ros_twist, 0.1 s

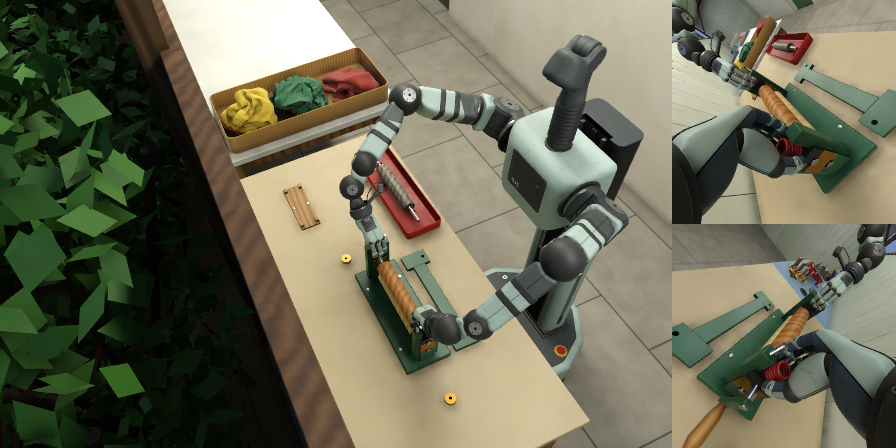R 537 -97 164, -7 1 -100, -2 100 1, 34, tips 12 15 104, 18 61 105, 4 61 105, -11 61 103. L 536 200 163, 5 -2 -100, 5 100 -1, 33, tips 13 -15 105, 17 -61 106, 3 -61 105, -11 -60 102. Base. Camera 914 783 1487, -18 -60 -78, -92 39 -9

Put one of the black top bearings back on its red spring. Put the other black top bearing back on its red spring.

right_twist: {linear: {x: -0.070, y: 0.032, z: 0.136}, angular: {x: -0.03, y: -0.05, z: -0.63}}
right_gripper: {position: 0.050}
right_thumb: {thumb_x: 0.000, thumb_y: -0.024, thumb_z: 0.000}
right_index: {index_x: 0.000, index_y: 0.035, index_z: 0.000}
right_middle: {middle_x: 0.000, middle_y: 0.032, middle_z: 0.000}
right_ring: {ring_x: 0.000, ring_y: 0.034, ring_z: 0.000}
left_twist: {linear: {x: -0.085, y: -0.035, z: 0.121}, angular: {x: -0.01, y: 0.00, z: 0.59}}
left_gripper: {position: 0.050}
left_thumb: {thumb_x: 0.000, thumb_y: 0.028, thumb_z: 0.000}
left_index: {index_x: 0.000, index_y: -0.035, index_z: 0.000}
left_middle: {middle_x: 0.000, middle_y: -0.039, middle_z: 0.000}
left_ring: {ring_x: 0.000, ring_y: -0.035, ring_z: 0.000}
cmd_vel: {linear: {x: 0.000, y: 0.000}, angular: {z: 0.00}}
